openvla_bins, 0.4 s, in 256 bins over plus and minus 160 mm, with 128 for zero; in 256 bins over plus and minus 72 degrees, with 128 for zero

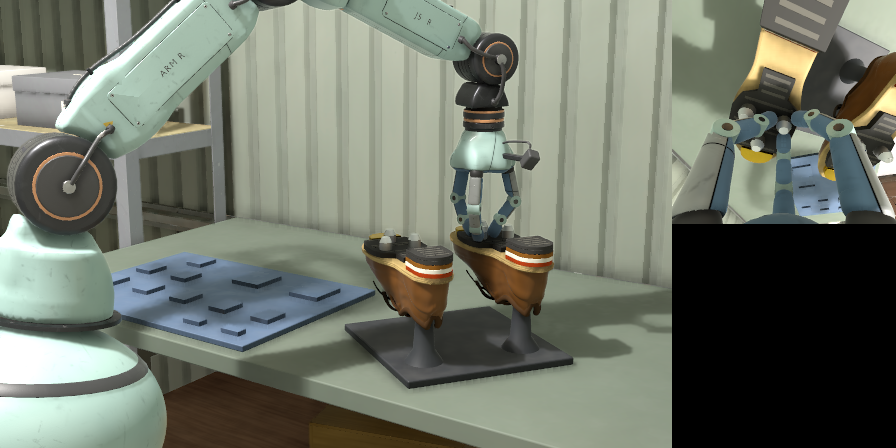R 216 7 1473, 1 97 23, -99 5 -15, 20, tips 0 -18 147, 16 9 147, -16 9 147. Base. Camera 1295, -1 -97 -23

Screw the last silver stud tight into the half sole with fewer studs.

128 128 128 128 149 133 2 128 128 128 126 126 128 129 127 128 128 128 128
